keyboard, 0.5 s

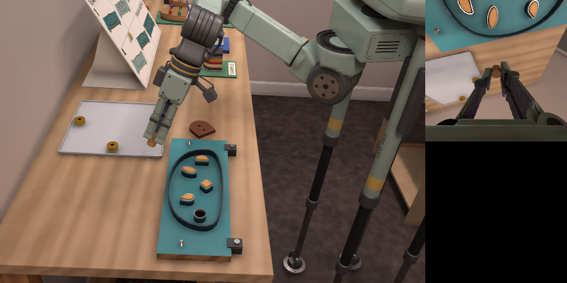R -89 568 776, -36 92 -18, -13 -24 -96, 18. Base. Camera 687, 3 60 80, 100 -6 0

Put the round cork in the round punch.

> d73 f4 s114 i9 q7 l14 x10
